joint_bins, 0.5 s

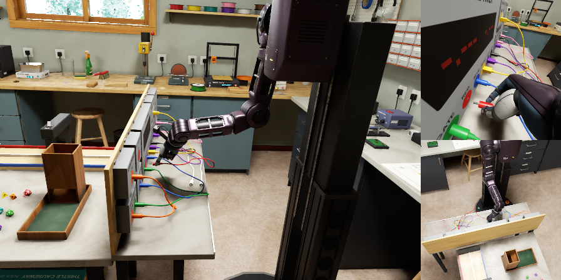R joints 2 -2 -7 81 -38 -68 124, 451 -199 80, 50 9 -86, -10 -98 -16, 3, tips 13 28 105, 13 48 106, 5 38 54, -8 36 48, -18 35 44. Torso joints 880. Base. Camera 357 869 611, -9 -92 -38, -100 7 6

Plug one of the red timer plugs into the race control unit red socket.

130 127 129 123 122 133 142 0 128 128 128 128 128 128 128 128 128 128 128 128 128 128 128 128 128 128 128
